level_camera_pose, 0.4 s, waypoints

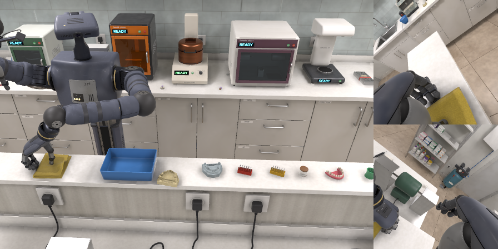R -623 490 912, 0 100 0, -5 0 -100, 96, tips 15 -12 123, 21 106 124, 4 106 125, -13 107 122, -28 104 102. L -526 749 879, 5 100 0, 100 -5 4, 40, tips 14 -19 124, 21 -74 125, 4 -75 126, -13 -74 122, -27 -77 109. Camera 1026, 0 55 83, 100 0 0
R344623478500600500495500400096t500500500i500500500m500500500r500500500l500500500 L368687470505600500600495504040t500500500i500500500m500500500r500500500l500500500

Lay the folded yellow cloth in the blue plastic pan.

L368688470505600500600495504029t500495500i500505500m500507500r500505500l500506500
